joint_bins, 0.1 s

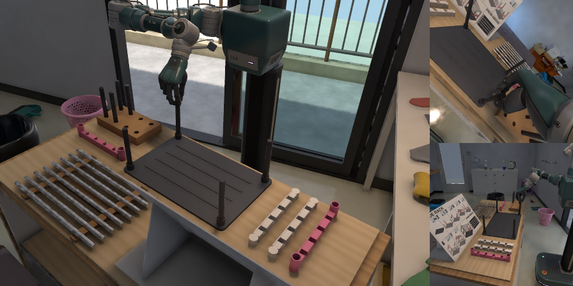R joints 99 43 -88 135 64 -83 79, 424 -23 950, -1 0 -100, 97 26 -1, 9, tips 15 31 125, 24 54 125, 6 58 125, -10 41 62, -21 40 56. Torso joints 598. Base. Camera 1198 722 1536, -65 -49 -58, -61 79 2

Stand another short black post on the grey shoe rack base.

127 128 126 127 126 129 128 0 128 128 128 128 128 128 128 128 128 128 128 128 128 128 128 128 128 128 128
